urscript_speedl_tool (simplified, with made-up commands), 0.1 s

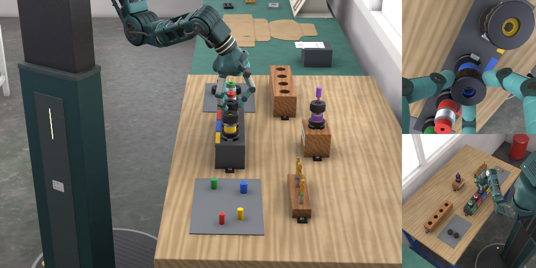R 75 709 1713, -1 100 1, -100 -1 8, 37, tips 0 -27 151, 23 13 151, -23 13 151. Base. Camera 849, 0 42 91, 100 1 0

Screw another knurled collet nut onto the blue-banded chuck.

speedl(in_tool([0.000, 0.000, 0.000, 0.08, -0.02, 1.42]), a=5)
rq_move(217)
set_thumb([0.000, -0.032, 0.018])
set_index([0.050, 0.030, 0.030])
set_middle([-0.051, 0.021, 0.030])
set_base([0.000, 0.000, 0.00])
